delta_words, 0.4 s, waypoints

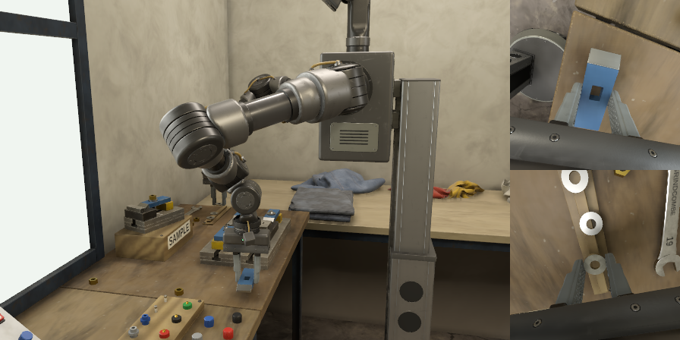R -144 493 1753, 0 100 0, -97 0 24, 29. L -25 504 1097, -1 100 0, -99 -1 15, 36. Base. Camera 542, 0 21 98, 100 1 0

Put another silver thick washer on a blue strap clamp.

R right 19 up 18 near 50 tipaway 0 close 28 L right 4 up 18 away 33 ccw 27 close 36 B500500500
